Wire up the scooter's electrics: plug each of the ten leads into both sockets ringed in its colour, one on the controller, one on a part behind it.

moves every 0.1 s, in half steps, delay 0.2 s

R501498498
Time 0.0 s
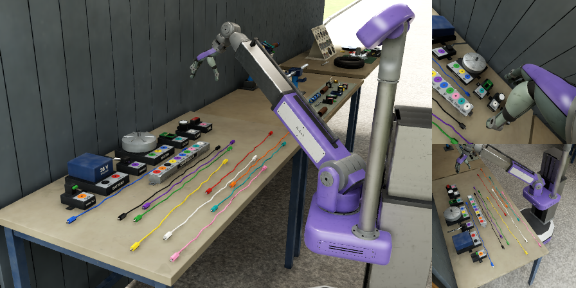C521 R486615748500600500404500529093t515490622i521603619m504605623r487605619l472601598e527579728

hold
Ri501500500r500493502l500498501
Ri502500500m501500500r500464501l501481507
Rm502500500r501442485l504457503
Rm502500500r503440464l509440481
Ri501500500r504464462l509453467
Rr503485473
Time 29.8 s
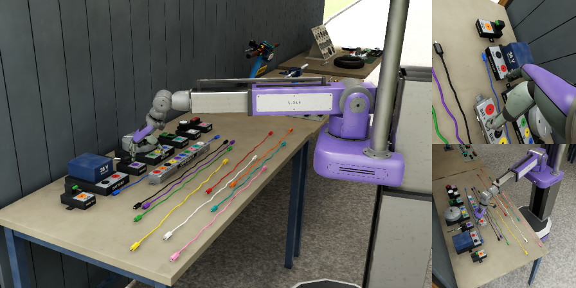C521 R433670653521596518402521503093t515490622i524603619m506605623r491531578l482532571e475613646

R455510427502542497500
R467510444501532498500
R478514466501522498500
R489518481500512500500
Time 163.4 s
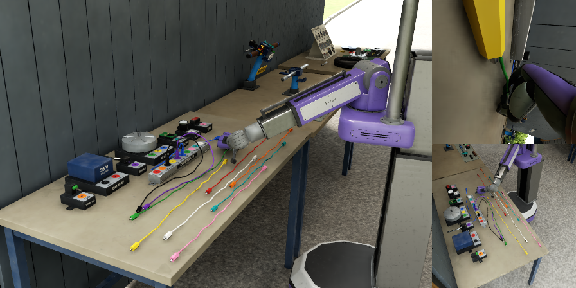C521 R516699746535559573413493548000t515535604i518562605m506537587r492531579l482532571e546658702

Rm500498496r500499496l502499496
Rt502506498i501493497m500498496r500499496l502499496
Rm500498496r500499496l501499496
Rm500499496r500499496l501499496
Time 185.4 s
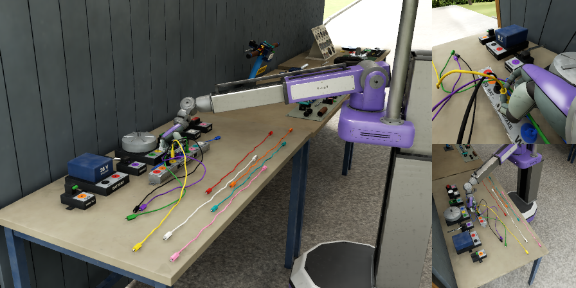C521 R456683691524577441403514479000t518536605i520559604m507532569r492529563l483531556e495638728

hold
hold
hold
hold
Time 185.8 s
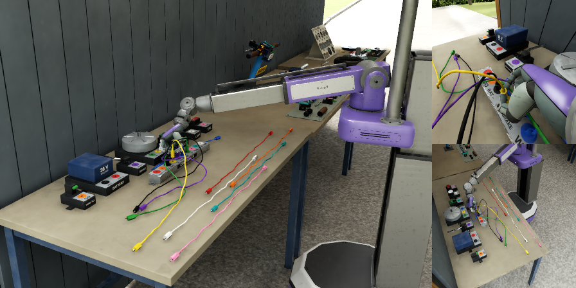C521 R456683691524577441403514479000t518536605i520559604m507532569r492529563l483531556e495638728

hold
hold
R502500504494500501500
R501504506492500501500
R501510506492500501500t501513493i501489494m500500501r499500500
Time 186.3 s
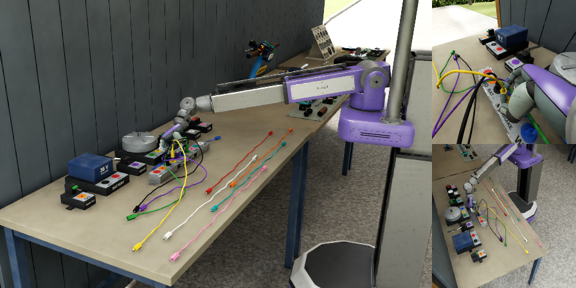C521 R456683691524577441403514479000t518536605i520559604m507532569r492529563l483531556e495638728

R502512504493500500500t502515491i502487492
R503514502t502517489i503485490
R504512501t502519488i504484489
R506510499497500500500t502521486i504483487
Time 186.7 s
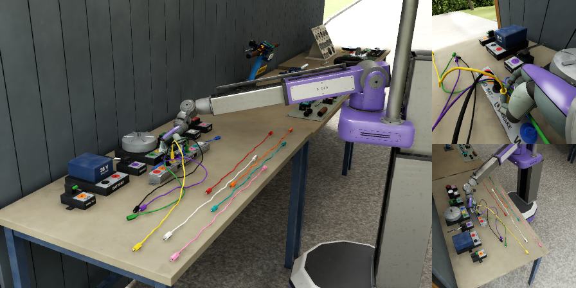C521 R455685691524574437403513479000t518536605i519558604m508532569r492529563l483531556e495641730

R507508500t503523484i505481486
R504508501
R502508501
R500508500
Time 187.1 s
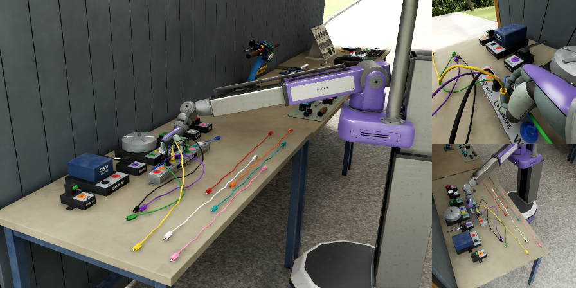C521 R455687692524573436403513479000t518536605i519558603m508532568r492529563l483531556e495643731

R501508498
R502508497
R505510496
hold
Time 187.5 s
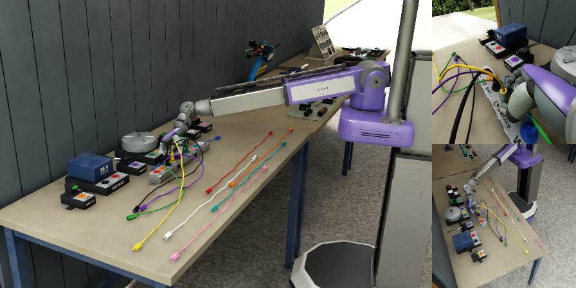C521 R455687692524573436403513479000t518536605i519558603m508532568r492529563l483531556e494643731

hold
hold
hold
hold
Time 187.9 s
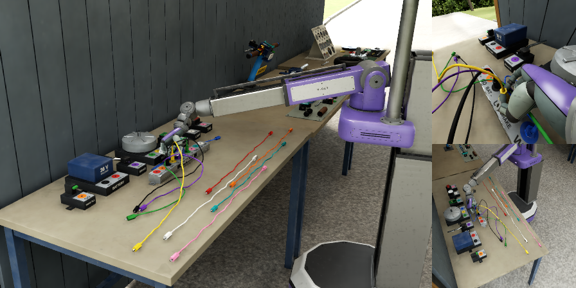C521 R455687692524573436403513479000t519536605i519558603m508532568r492529563l483531556e495644731

hold
R504514498t503526481i505479483
R503518500t503528477i506477480
R503522500t503529476i506477479
R504526498
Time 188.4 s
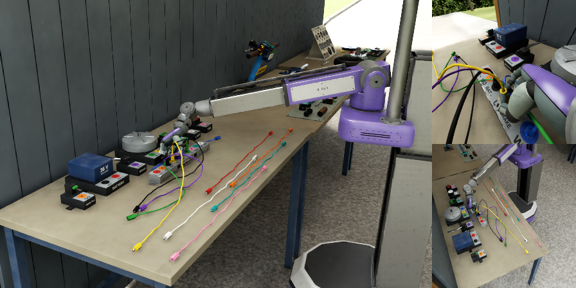C521 R455688692524573436403513479000t519535605i519558603m508532568r492529563l483531556e495644731

R504528498i506477480
R505530496
R505526496
hold
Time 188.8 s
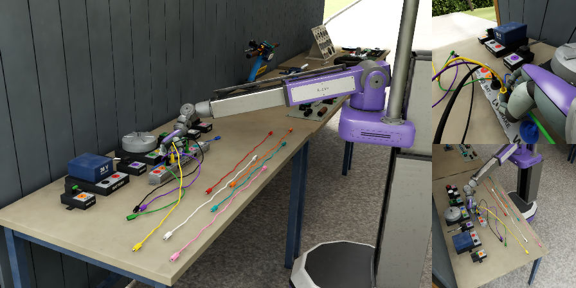C521 R455689692523574436403512479000t521536605i520557601m508531567r492529563l483531556e494645731

hold
R504514498
R503504500
R503496500
R503488500497502500500
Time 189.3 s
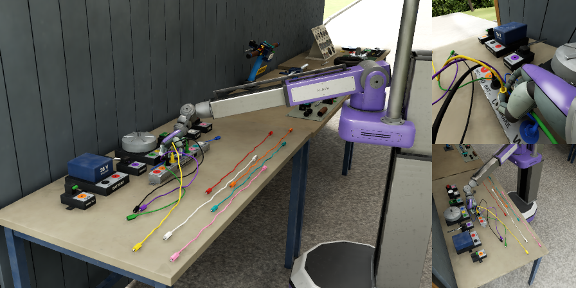C521 R455689692523574437403512478000t521536605i519557601m508532568r492529563l483531556e494646731

R502488501
hold
R503492502499500502500
Rt503529474
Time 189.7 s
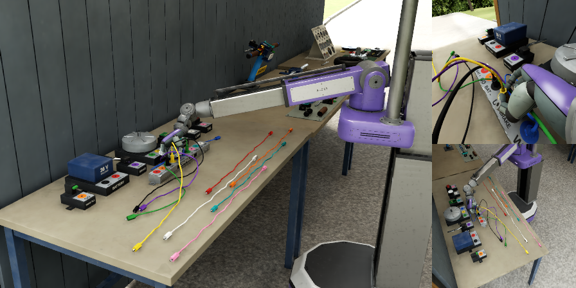C521 R455689692523573436403513479000t519536606i519558603m508532568r492529563l483531556e495645731

R503494502t503529475l500500501
R502502501t502523483i504482486m499501505r500500503l500500502
R502508501t500506494i501497497m499502513r500499506l500500508
R502508501498502499500t498492499i499509502m499503515r500501508l500501509
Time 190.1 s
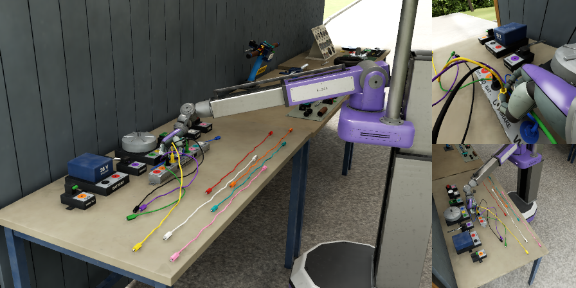C521 R455688692523573436403512479000t519536606i519558603m508532569r492529563l482531556e495644731

R502506501t498489500i498511502m499504512r500501507l500501511
R502500504t497489501i498511502m499504512r500502506
R503490510t499493499i499506501m498504512r499502506
R499476517t500499499m499503509r499502507l501501502
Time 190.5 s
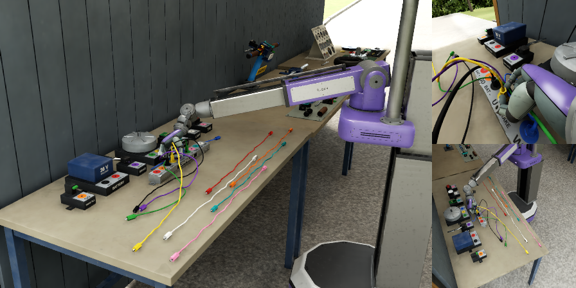C521 R455689692523573436403513479005t518530605i518565604m507534579r492529571l482531565e495645731

R496464525t500502499i500499500m499503508r499503507l501501502
R492450530m499502506r500502505
R490442530t500502500r500501502
R487442520503500502500i500499500m500501502r500499498
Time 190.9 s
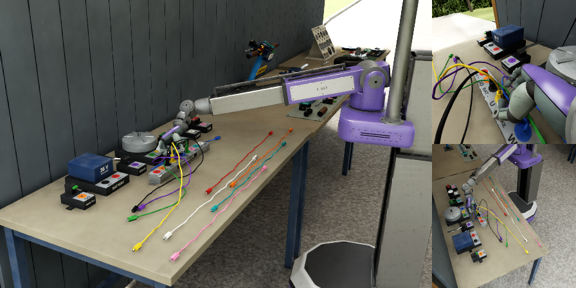C521 R454685695523573436403513479015t517525604i517571605m506538590r491532580l482532570e494642734

R487446507508502506500m501499496r500498497
R488448493514506508500m501498495r500499497
R489450484519508512500
R490448474527510518500m500498497
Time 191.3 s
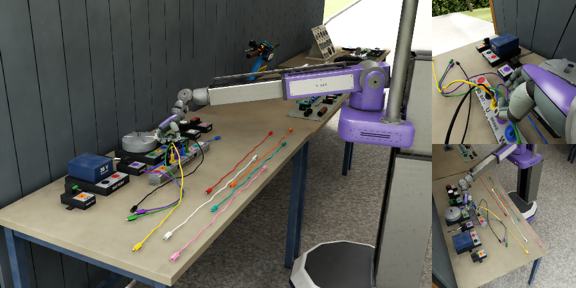C521 R451674699521575437403511480012t517527604i518569605m506539592r491532580l482532571e492631737

R490448470532512524500
R494446465537512534500
R496444459543508543500
R501444453548502552500
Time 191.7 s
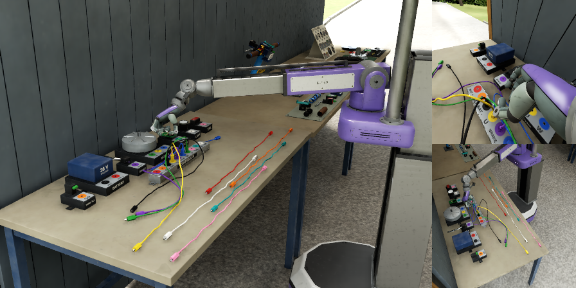C521 R448664695508587451401502489011t517527604i518569605m506536587r491532579l482532571e497619725

R503448450552498560500
R509452449554492564500
R510458447550488563500
R515464448546484561500
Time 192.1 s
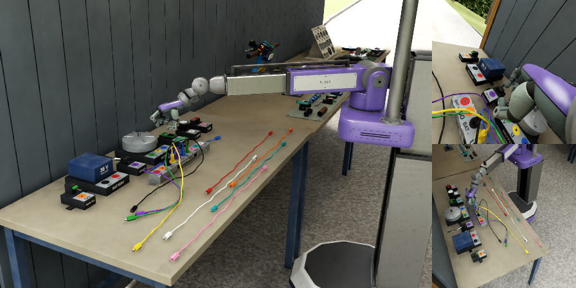C521 R446653686473594481406470487011t517527604i518569605m506536587r491532579l482532571e510613706

R517470452542482557500
R518480461532484547500
R515490471523486535500
R513496477518486526500
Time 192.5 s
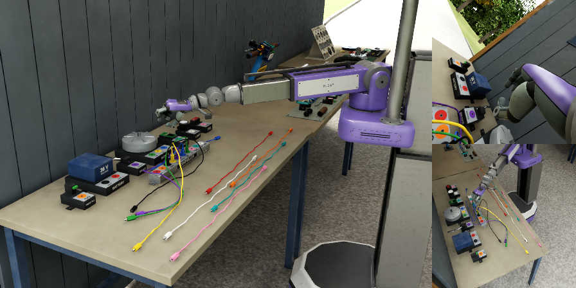C521 R447645677435576505428441463011t517527604i518569605m506536587r491532579l482532571e523619693

R513496477517484523500
R516498472522478530500
R525500464529468538500
R536508457534458541500
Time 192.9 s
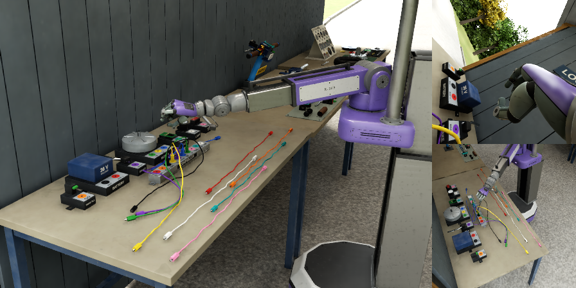C521 R449642671419558507447434447011t517527604i518569605m506536587r491532579l482532571e528626691

R541516456535452540500
R546526457536446535500
R547532458536442528500
R552538459536436522500
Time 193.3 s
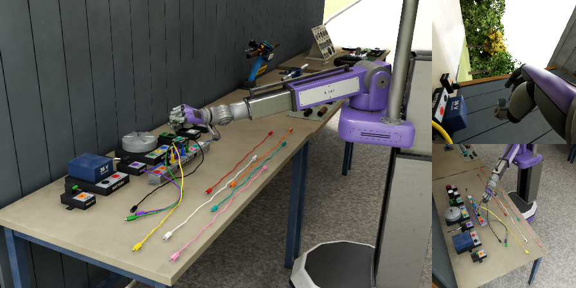C521 R455643662406533493484439422011t517527604i518569605m506536587r491532579l482532571e530635694

R553542460535432517500
R555546461534428508500
R555550464536424500500
R553552467538428494500
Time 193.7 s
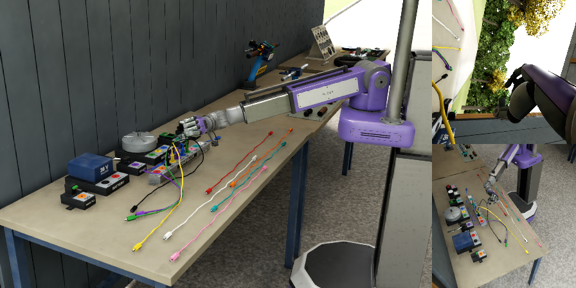C521 R466650651411522459531462413011t517527604i518569605m506536587r491532579l482532571e525640701

R552552469537436491500
R548548474535446491500
R545546477530454493500
R541542483526464495500
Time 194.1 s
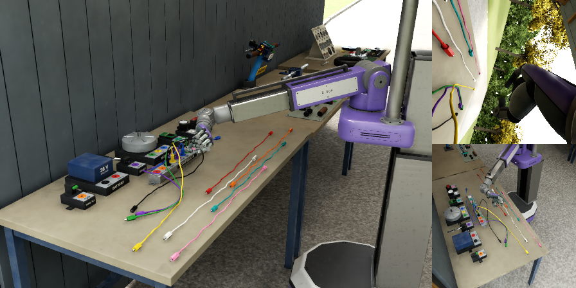C521 R479662643440537429570482431011t517527604i518569605m506536587r491532579l482532571e512639701

R535538487522470497500
R527534491517478498500
R522530494511486499500
R517528498507492498500
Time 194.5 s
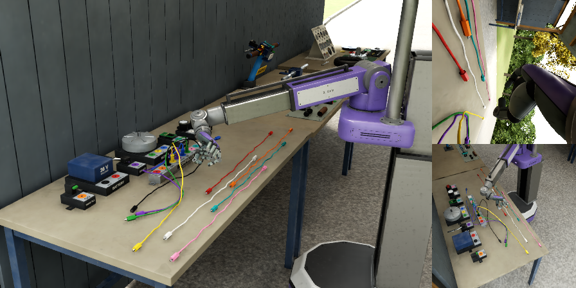C521 R489673639462554425586491450011t517527604i518569605m506536587r491532579l482532571e507639694

R513528500
R506522502
R502514501
R502506501
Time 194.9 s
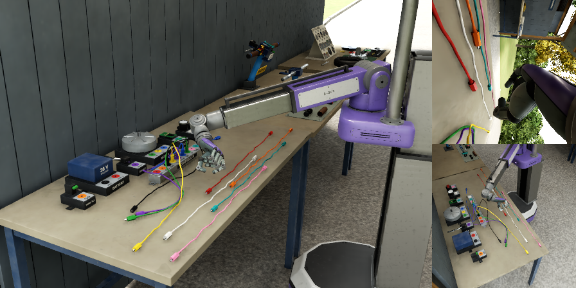C521 R492680638468558425590493456011t517527604i518569605m506536587r491532579l482532571e506643691

hold
hold
R502498501
R502508501t500503500i500496500
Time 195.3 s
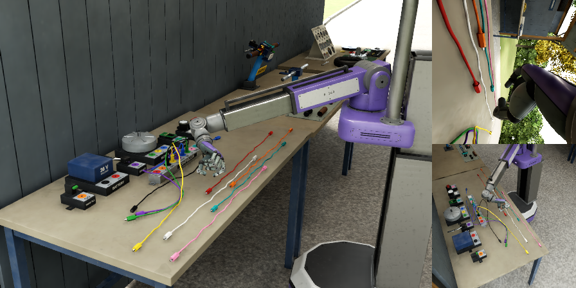C521 R492682638468558425590493456011t517527604i518569605m506536587r491532579l482532571e506645691

R501520498500498500500t501505498i501495498m500500499r500499498l500500499
R502530497t500501500i500499500m500501500r500499499l500500501
R502538497500496500500t500501499i500497499m500501500l500500501
R503542500t501507497i502491496m500499497r500499496l501500498
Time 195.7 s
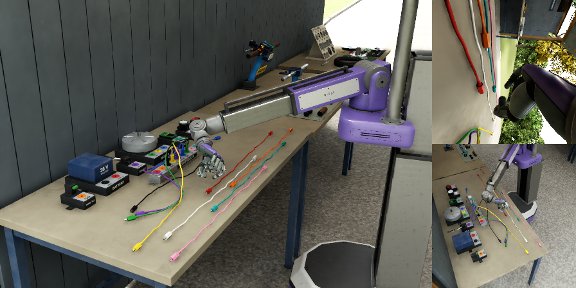C521 R492685638469558425590493457006t518530603i518565604m506536586r491532579l482532570e506647691

R503544500t500500501i500500501m500500501r500500499l500501500
R503542500i499503502
R502534501l500500502
R502524501t500499500
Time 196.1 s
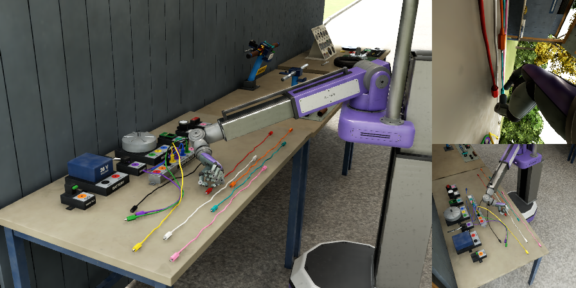C521 R493694637470558425591493458002t518532603i519562604m506536586r491531578l482532569e505655690

R502514501i500501500
R502506501
Rt502499501
R502504501500498500500t503499501
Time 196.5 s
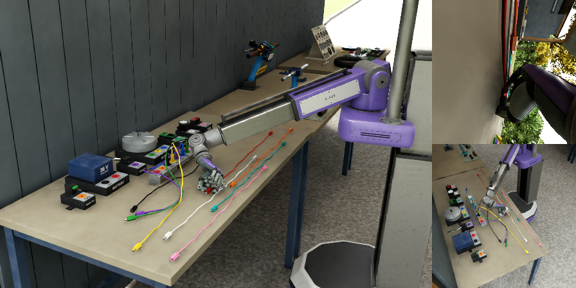C521 R493699637470558425591493458005t515531603i518565605m506537587r491531578l482532570e505660690

hold
Rt504499502
Rt503500502i500498500
R501502498t503504501i501495499
hold
R500502500i501495499
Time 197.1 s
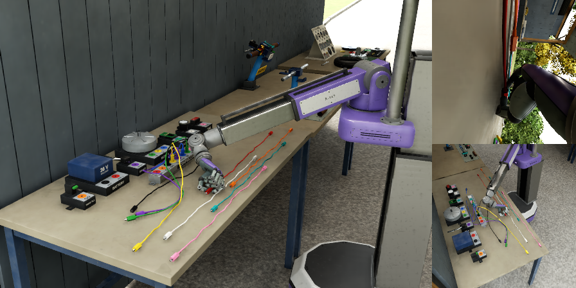C521 R493699638470558424591493459005t515531603i518565605m506537587r491531578l482532570e504660690

Ri501495499
Rt502500500i500499499
Rt502501499i500497498m500499498r500500498l501500499
Rt502504498i501495497m500498496r500499496l501499497
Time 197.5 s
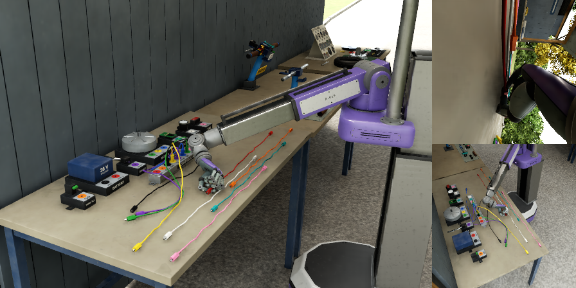C521 R493699637471558424591493459001t516533604i518562605m506537587r491531578l482532570e504660690

R502502501t502505498i501493497m500498496l502499496
Rm500498496r500499496l502499496
Rt502506498i501492497m500498496r500499496l502500496
R500500503m500498496r500499496l501500496
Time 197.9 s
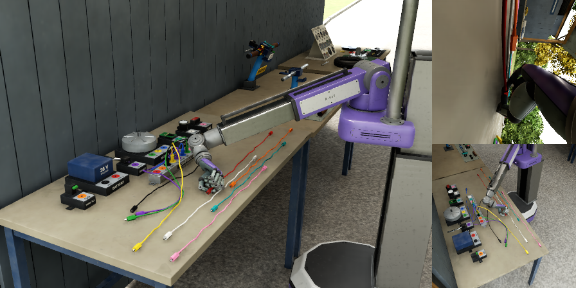C521 R493699637471558424591493459000t516534603i518561604m506535583r491531575l483531567e504660690

R500498503m500499496r500499496l501499496
R500488503m500499496r500499496l501499496
R500478503m500499496r500499496
R502470501t501505497i501494497m500499496r500499496
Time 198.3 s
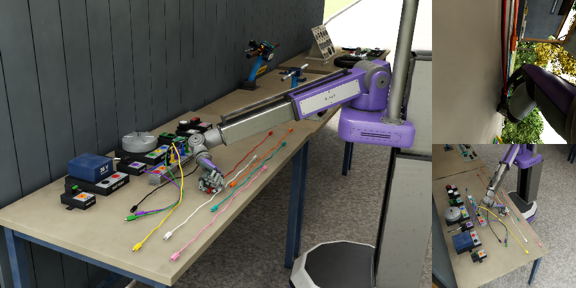C521 R493699637471558424591493459000t516535604i518561604m507533578r491529571l484530561e504660690

R502470501t501503498i501496498m500499496r500500496l500501499
R502480501t500502498i500497499m500500498
R502492501m500501499l500501501
Rm500501501r500501498l500501503
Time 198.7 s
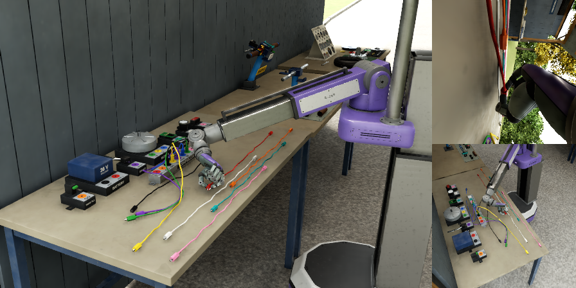C521 R493694637470558424591493459000t517534604i519560604m507532574r492529567l484530558e505656690

Rr500501499
hold
Rt500503498i501496498m500501502l501500502
R502492501t500506496i502493496m500501501
R502484501t500509494i502490494m500500499r500500497l501500500
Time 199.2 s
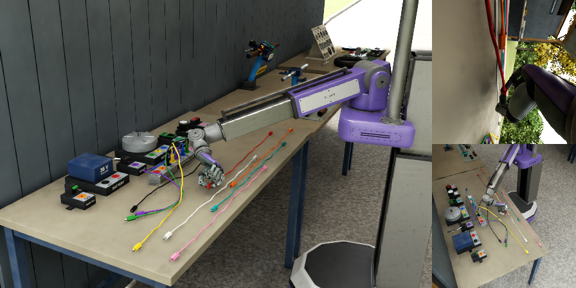C521 R493693637471558424591493459000t517534604i518561605m507532574r492530568l483531559e505655690

R502476501m500500497r500500496l500500499
R502474501t500510494i501490495m500499496l500500498
R502476501r500499496
R502480501i502491496
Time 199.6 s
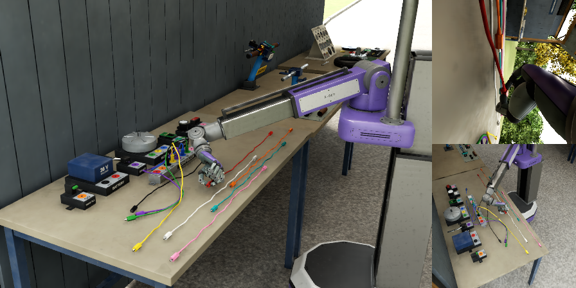C521 R493691637471558424591493459000t517535604i519559603m507533573r492530567l483531559e505653690

R502486501
hold
hold
hold
